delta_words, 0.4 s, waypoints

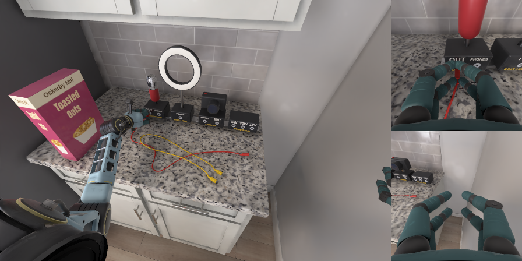R 447 333 197, 10 32 94, 99 -7 -8, 18, tips 19 -17 131, 19 17 131, -19 17 131, -19 -17 131. L -249 494 644, 24 39 89, 97 0 -26, 0, tips 18 3 132, 19 -8 133, -19 -7 131, -19 12 132. Base. Camera 554, 0 68 73, 100 0 0

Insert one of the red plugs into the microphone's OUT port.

R right 0 tipaway 0 open 1t500500500i500500500m500500500r500500500 L right 2 up 1 away 4t500494498i500509496m500506498r500492497 B500500500
